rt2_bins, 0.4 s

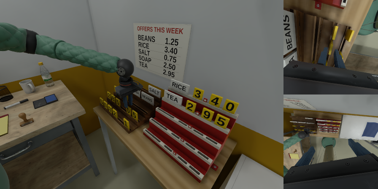R 654 -230 678, 0 0 -100, 0 -100 0, 110. L 645 111 59, 0 0 -100, -95 30 0, 22. Camera 199 -256 474, 72 45 -53, 51 -86 -3

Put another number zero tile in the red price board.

0 128 128 128 128 128 128 0 128 128 106 128 128 128 204
